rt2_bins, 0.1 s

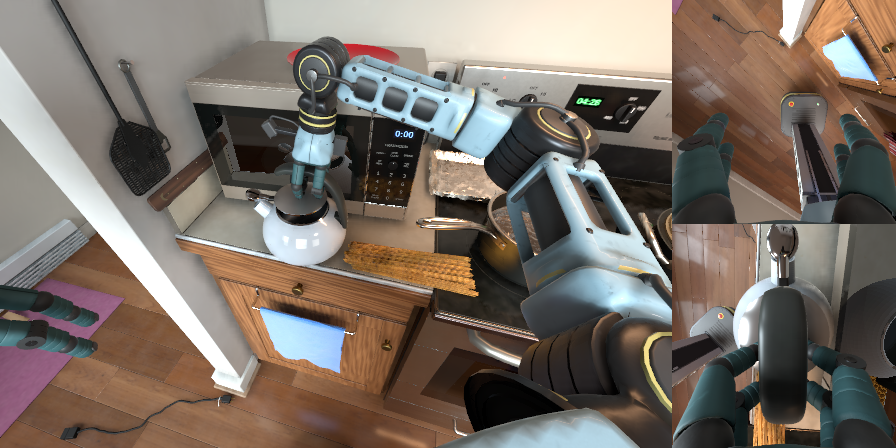R 530 -215 148, 9 11 -99, 78 -63 0, 17, tips 18 -16 130, 19 17 130, -19 7 127, -19 -7 127. L 367 190 198, 0 0 -100, 0 -100 0, 112, tips 19 66 131, 19 -66 131, -19 -66 131, -19 66 131. Camera 125 -41 479, 62 -36 -70, -50 -87 0

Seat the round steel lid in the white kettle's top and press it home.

0 128 128 124 128 128 128 249 128 128 128 128 128 128 128 128 128 128 128 128 128 128 128 128 128 128 0 128 128 128 128 128 128 128 128 128 128 128 128
